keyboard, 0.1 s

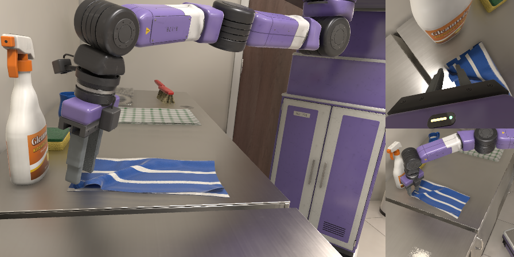R -189 243 501, -21 97 7, 20 -3 98, 36. Camera 1182, 2 28 96, 100 -8 0

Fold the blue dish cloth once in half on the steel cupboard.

> d4 r5
